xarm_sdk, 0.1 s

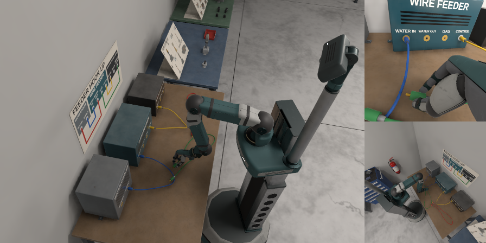R 467 -111 894, 47 31 -83, 55 -84 0, 5, tips 16 33 124, 16 59 126, 6 45 62. Base. Camera 632 884 2438, -13 -65 -75, -99 15 4
arm.set_servo_cartesian([467.0, -111.3, 894.4, 179.9, -34.0, 33.4])
arm.set_gripper_position(40)
arm.move_thumb(15.6, 32.7, 124.4)
arm.move_index(15.6, 59.2, 125.7)
arm.move_middle(6.4, 45.2, 62.0)
base.move(0.0, 0.0, 0.0)

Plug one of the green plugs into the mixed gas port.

arm.set_servo_cartesian([467.2, -112.5, 896.4, 180.0, -34.1, 33.5])
arm.set_gripper_position(0)
arm.move_thumb(15.6, 46.6, 120.0)
arm.move_index(17.6, 45.0, 120.7)
arm.move_middle(6.3, 45.2, 62.5)
base.move(0.1, 0.0, 0.0)
